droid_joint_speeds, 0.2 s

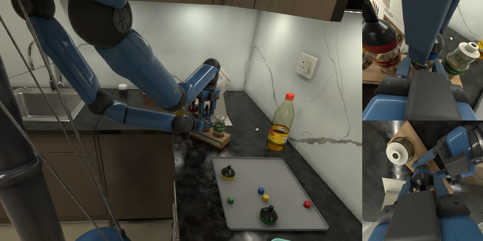R joints -15 40 63 0 -103 124, 638 -66 137, 0 0 -100, -95 32 0, 52. L joints -41 20 60 -72 -46 85, 638 -66 81, 93 10 -34, 10 -99 0, 53. Torso joints 776. Base. Camera -138 -650 616, 63 61 -48, 71 -70 5

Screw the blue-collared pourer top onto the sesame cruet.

[-0.01, -0.01, 0.01, -0.02, 0.00, 0.02, 0.33, 0.00, -0.01, 0.01, 0.01, 0.00, 0.01, 0.32, 0.000, 0.000, 0.000, 0.00]
